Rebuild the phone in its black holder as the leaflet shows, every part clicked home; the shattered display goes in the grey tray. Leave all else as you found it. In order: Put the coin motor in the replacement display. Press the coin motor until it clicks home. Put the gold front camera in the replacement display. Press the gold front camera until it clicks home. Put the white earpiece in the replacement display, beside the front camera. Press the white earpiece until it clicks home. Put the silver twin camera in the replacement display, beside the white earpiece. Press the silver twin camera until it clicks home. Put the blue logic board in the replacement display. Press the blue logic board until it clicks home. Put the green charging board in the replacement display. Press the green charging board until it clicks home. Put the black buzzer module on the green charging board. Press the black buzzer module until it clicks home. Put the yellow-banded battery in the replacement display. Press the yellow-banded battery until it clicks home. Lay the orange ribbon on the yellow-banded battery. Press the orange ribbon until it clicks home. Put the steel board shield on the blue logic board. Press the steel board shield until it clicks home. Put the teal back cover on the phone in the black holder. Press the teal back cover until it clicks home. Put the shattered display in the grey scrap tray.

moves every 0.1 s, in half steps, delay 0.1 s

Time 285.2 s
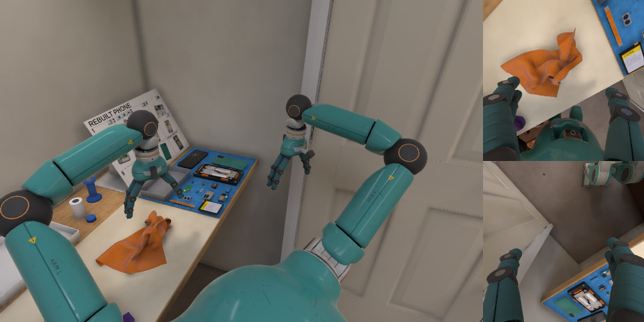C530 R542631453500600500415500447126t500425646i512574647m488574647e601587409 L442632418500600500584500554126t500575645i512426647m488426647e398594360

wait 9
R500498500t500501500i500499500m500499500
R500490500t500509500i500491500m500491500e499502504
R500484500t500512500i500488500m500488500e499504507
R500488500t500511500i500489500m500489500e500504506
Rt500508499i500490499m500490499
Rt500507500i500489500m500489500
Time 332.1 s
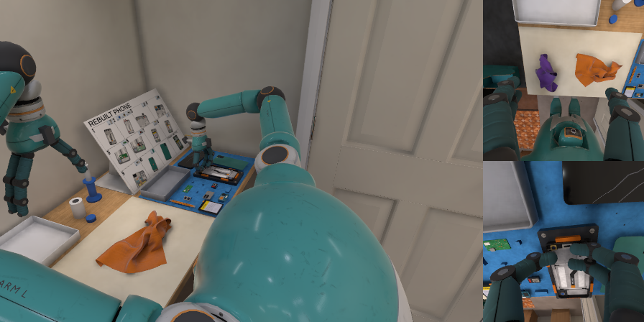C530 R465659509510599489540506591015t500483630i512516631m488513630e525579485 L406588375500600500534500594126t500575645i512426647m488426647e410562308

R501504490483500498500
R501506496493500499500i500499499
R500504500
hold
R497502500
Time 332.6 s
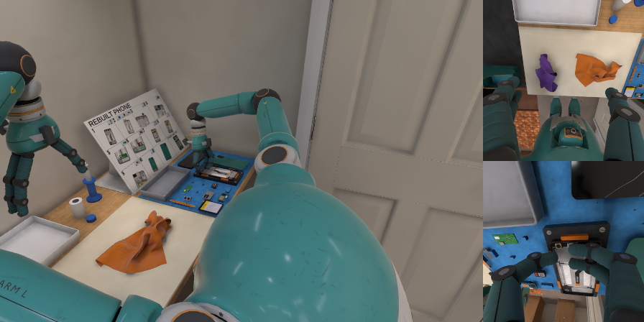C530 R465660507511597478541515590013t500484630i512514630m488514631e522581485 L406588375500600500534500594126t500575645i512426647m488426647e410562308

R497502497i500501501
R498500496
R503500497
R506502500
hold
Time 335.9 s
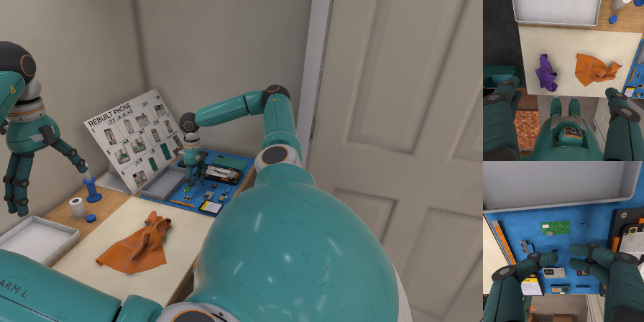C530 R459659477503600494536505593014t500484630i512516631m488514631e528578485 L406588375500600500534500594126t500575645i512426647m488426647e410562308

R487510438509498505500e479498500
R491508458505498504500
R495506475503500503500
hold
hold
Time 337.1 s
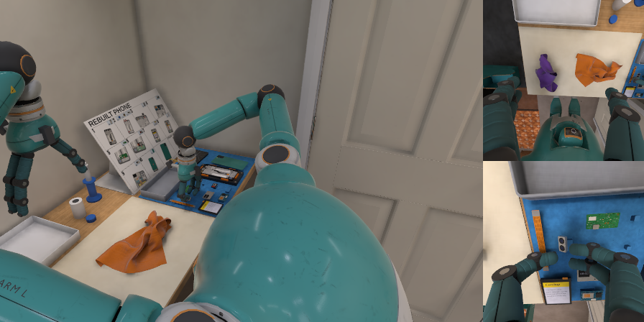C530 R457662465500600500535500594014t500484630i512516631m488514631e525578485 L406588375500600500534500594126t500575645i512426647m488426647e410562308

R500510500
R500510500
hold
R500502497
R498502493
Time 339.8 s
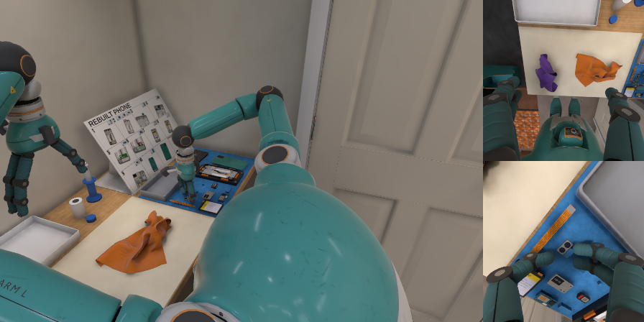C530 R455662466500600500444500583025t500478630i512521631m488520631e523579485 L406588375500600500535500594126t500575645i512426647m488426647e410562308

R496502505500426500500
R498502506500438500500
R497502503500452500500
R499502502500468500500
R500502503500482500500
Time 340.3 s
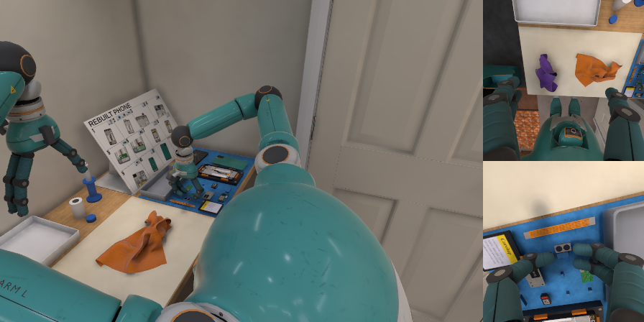C530 R454662467500600500412500547025t500478630i512521631m488520631e523579485 L406588375500600500534500594126t500575645i512426647m488426647e410562308

R500500503500492500500
hold
hold
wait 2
R500506497
R500510497
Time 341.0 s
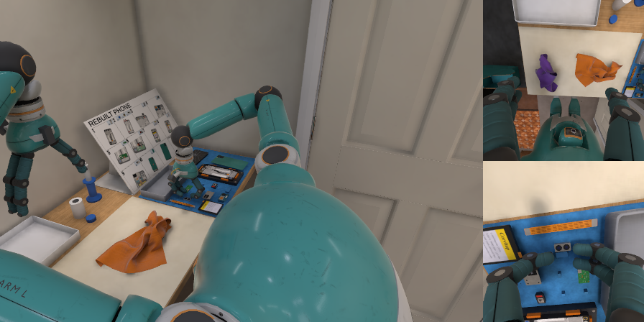C530 R454663467500600500409500542025t500478630i512521631m488520631e523579485 L406588375500600500534500594126t500575645i512426647m488426647e410562308

R500512500
R500508500
R500506500
hold
hold
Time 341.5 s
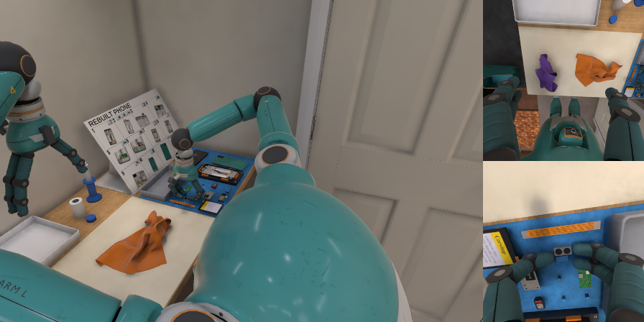C530 R454665467500600500409500542025t500478630i512521631m488520631e522580485 L406588375500600500534500594126t500575645i512426647m488426647e410562308

hold
Rt500505500i500495500m500495500
hold
Rt500505500i500495500m500495500
Rt500501500m500495500
Rt500499499i500499499m500495500
Rm500495500
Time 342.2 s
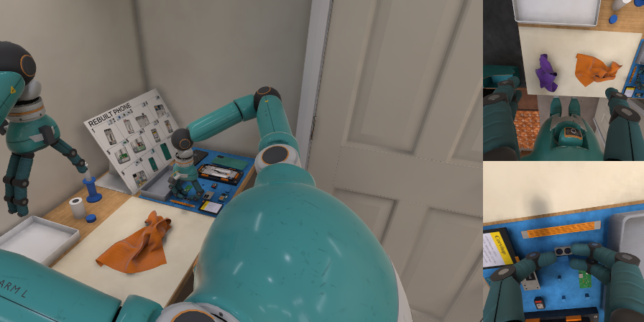C530 R454665467500600500409500542017t500482630i512518632m488514631e522580485 L406588375500600500534500594126t500575645i512426647m488426647e410562308

Rm500495500
Rt500501499i500499499m500499499
Rt500502499i500498499
hold
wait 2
R500490500
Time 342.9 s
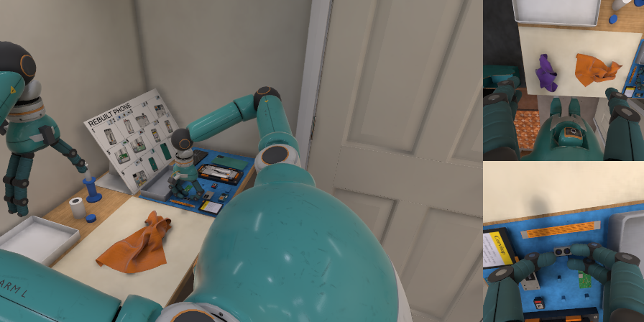C530 R454665467500600500409500542016t500481629i512517631m488512630e522580485 L406588375500600500534500594126t500575645i512426647m488426647e410562308

R502480504
R505476518
R511480539
R517484568
R526486595
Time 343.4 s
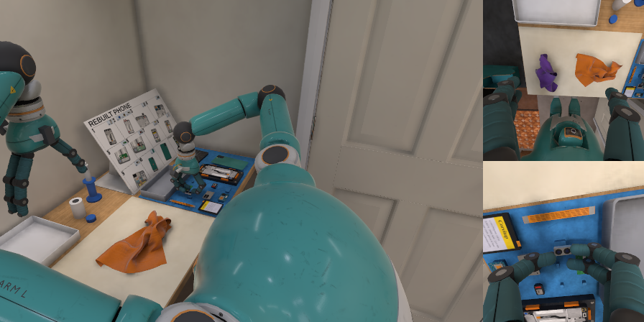C530 R456660473500600500409500542016t500481629i512517631m488512630e525578485 L406588375500600500534500594126t500575645i512426647m488426647e410562308

R532488610
R535492618
R533494617
R532496610
R525500593
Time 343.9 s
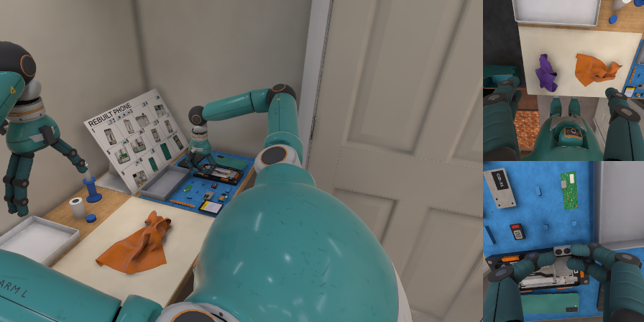C530 R465658503500600500409500542016t500481629i512517631m488512630e534577484 L406588375500600500534500594126t500575645i512426647m488426647e410562308

R521502577503498500500
R515506550
R508506528
R502506513
R502502504
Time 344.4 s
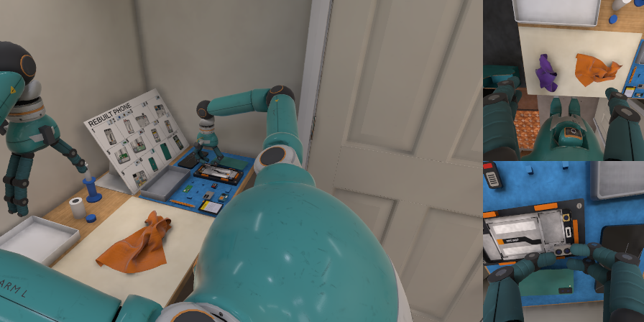C530 R469659518500600501409500541016t500481629i512517631m488512630e532578484 L406588375500600500534500594126t500575645i512426647m488426647e410562308

hold
hold
R500500500
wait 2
R500504500
R498508499
R498508499
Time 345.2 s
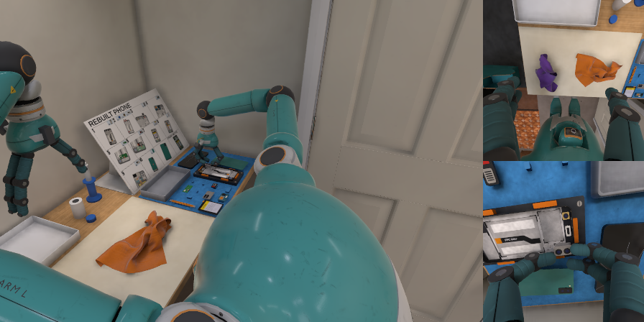C530 R469660518500600501409500541016t500481629i512517631m488512630e532579485 L406588375500600500534500594126t500575645i512426647m488426647e410562308

R500506500
R500504500
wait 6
Rt500501500i500499500
Rt500501500i500499500
Rt500498500i500502500m500502500
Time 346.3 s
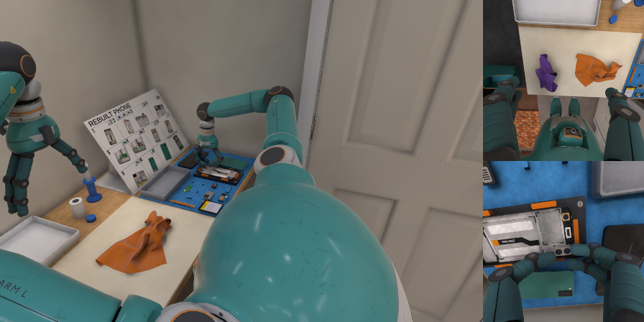C530 R469661518500600501409500541016t500481629i512517631m488512630e532579485 L406588375500600500534500594126t500575645i512426647m488426647e410562308

Rt500497500i500503500m500503500
Rt500496500i500504500m500505500
Rt500499500i500502500m500507500
hold
hold
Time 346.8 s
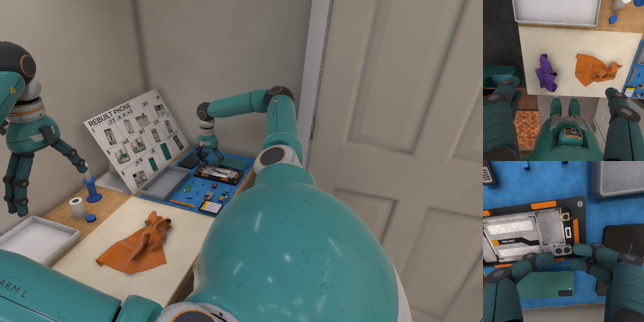C530 R469661518500600501409500541023t500478629i512520631m488517630e532579485 L406588375500600500534500594126t500575645i512426647m488426647e410562308

Rm500502501
hold
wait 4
R490498502
R480498501e480498501
R475500502
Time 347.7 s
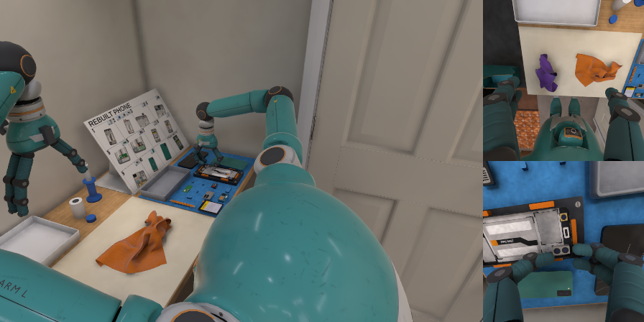C530 R467660518500600501409500541024t500479629i512520631m488520631e532579485 L406588375500600500534500594126t500575645i512426647m488426647e410562308

R476500503
R487506502498500499500
R496508502
R501512498
R501514498
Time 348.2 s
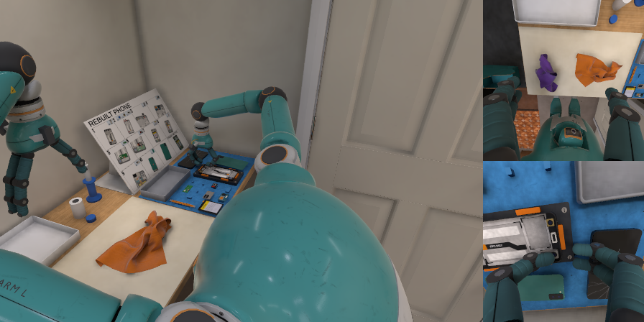C530 R464661518501600501409500541023t500480628i512520631m488520631e527580485 L406588375500600500535500594126t500575645i512426647m488426647e410562308

R500516500
R500514500t500499503
R500514500t500498504
hold
Rt500497505
hold
Rt500496506
Rt500496506
hold
R497506500t500496507
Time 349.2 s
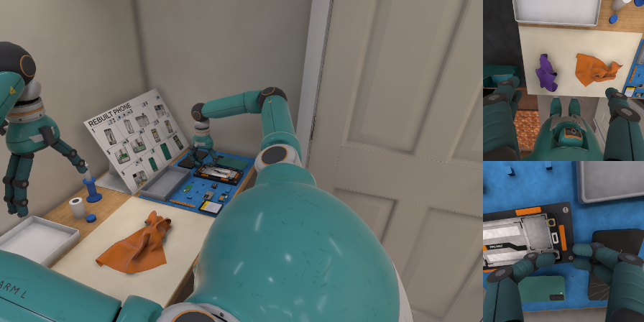C530 R464661518501600500409501541023t500480628i512520631m488520631e526580485 L406588375500600500534500594126t500575645i512426647m488426647e410562308

R497496500t500495507
R500488500
R503484497t500496503
R508484485t500498500
R512488468t500502497
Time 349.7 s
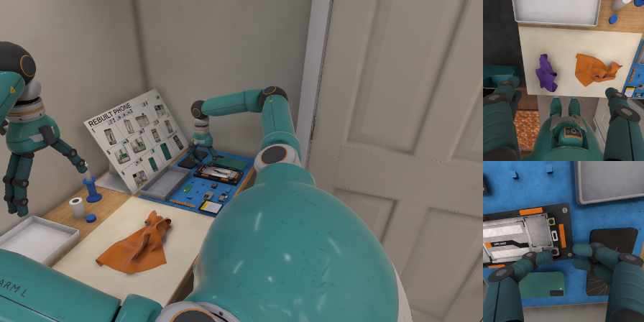C530 R464658517501600500409501541027t500476634i512520631m488520631e528579485 L406588375500600500534500594126t500575645i512426647m488426647e410562308

R522492447500498500500t500503496
R530496426499496502500
R536500407499496502500
R541504398500496500500t500501499
R542506394500496500500
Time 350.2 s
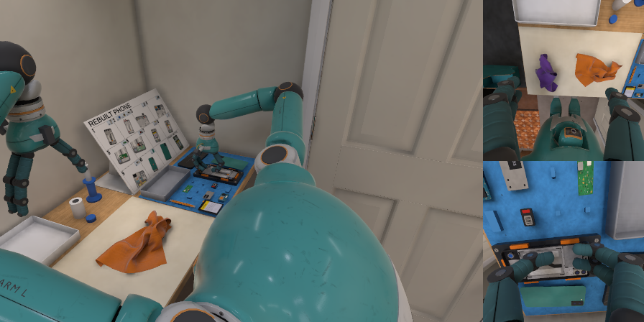C530 R472658497500600501408500539024t500479630i512520631m488520631e542574482 L406588375500600500534500594126t500575645i512426647m488426647e410562308

R541508395498496499500
R537508402497496500500
R535508411497496500500e529496488
R530510426e522502493
R522510442500498500500
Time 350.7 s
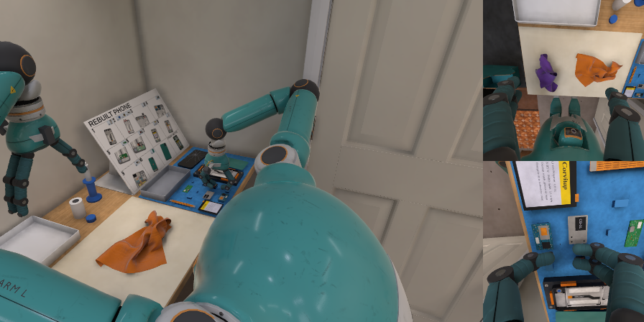C530 R481659473500600500407500536024t500479630i512520631m488520631e550572479 L406588375500600500534500594126t500575645i512426647m488426647e410562308

R514508462
R510508479498498499500
R504504493
R500502497
hold
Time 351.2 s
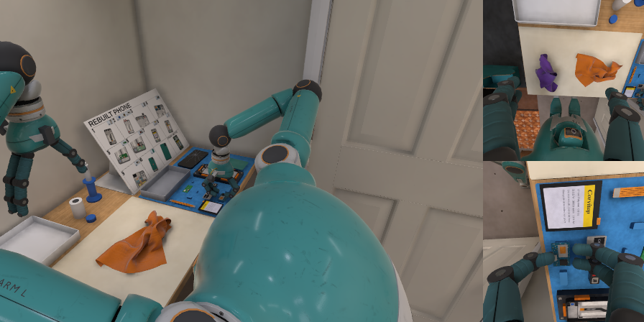C530 R484661466500600500406500534024t500479630i512520631m488520631e552572478 L406588375500600500535500594126t500575645i512426647m488426647e410562308

hold
hold
R500506500i500499500m500499500
R500512500t500507496i500494497m500494497
R500512500t500503500i500496500m500496500
R500510500t500506497i500494498m500494498
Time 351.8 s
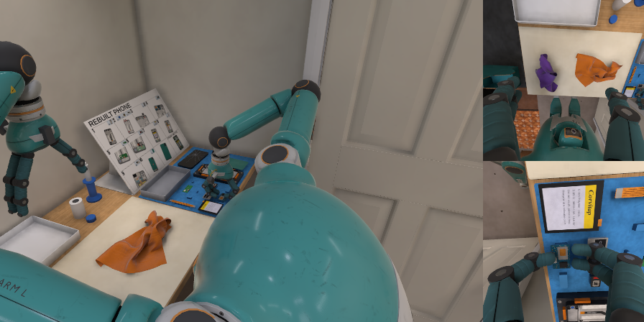C530 R484663466500600500406500534018t500482628i512518630m488517630e551572479 L406588375500600500534500594126t500575645i512426647m488426647e410562308

Rt500514492i500488494m500488494
Rt500501500i500498500m500498500
R500502500t500507497i500492497m500492497
Rt500493506i500506504m500506504
Ri500505503
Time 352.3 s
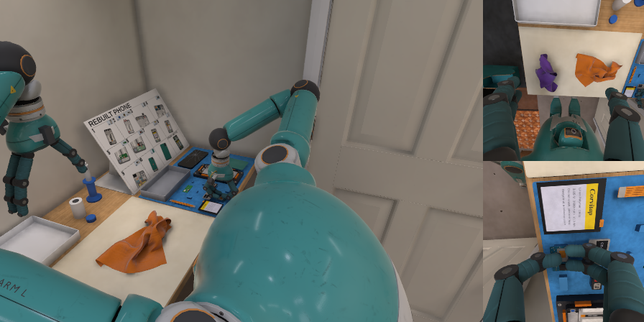C530 R484664466500600500406500534001t500490626i512509627m488509627e550572479 L406588375500600500534500594126t500575645i512426647m488426647e410562308

hold
Rt500504501i500497501m500497501
Rt500505501
Ri500495500
Rt500504501i500499500m500501500
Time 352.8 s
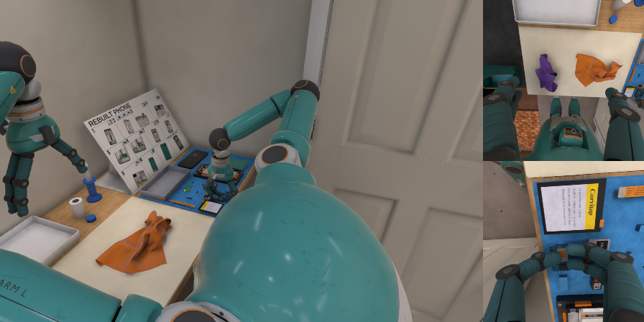C530 R484664466500600500406500534005t500490629i512511631m488511631e550572479 L406588375500600500534500594126t500575645i512426647m488426647e410562308

Ri500501500m500501500
Rt500503501
Rt500499499i500498499m500499499
Rt500499499i500497499m500497499
hold
hold
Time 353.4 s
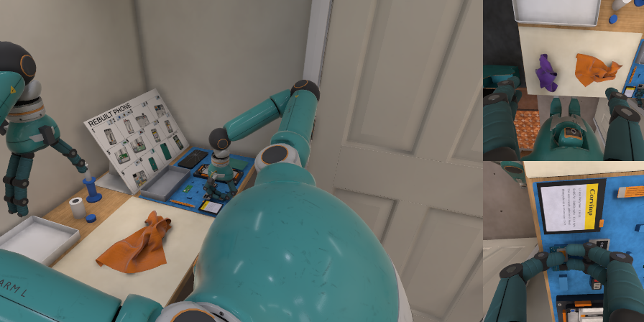C530 R484664466500600500406500534001t500492628i512510631m488511630e550572479 L406588375500600500534500594126t500575645i512426647m488426647e410562308

hold
hold
Rt500496501i500503500m500503500
Rt500491501i500506500m500506500
Rt500490502i500507501m500507501
Rt500491502
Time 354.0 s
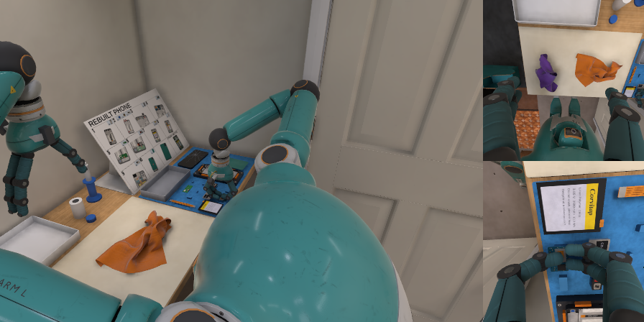C530 R484664466500600500406500534008t500488628i512513630m488513630e550572479 L406588375500600500534500594126t500575645i512426647m488426647e410562308

Rt500494501i500503500
Rt500495501
Rt500496501
R500498500t500499501
R500492500t500502500
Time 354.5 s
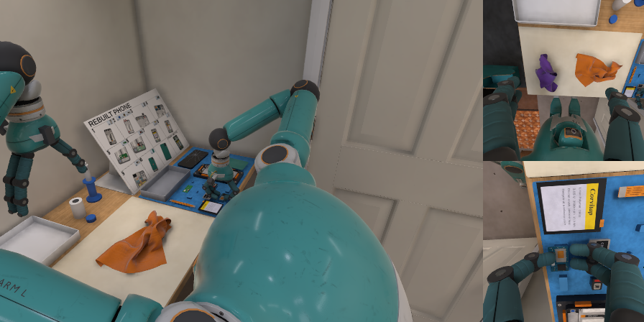C530 R484664466500600500406500534019t500480630i512516630m488516631e550572479 L406588375500600500534500594126t500575645i512426647m488426647e410562308

R500486500
R500480500
R500480500
R500484500
R500490500
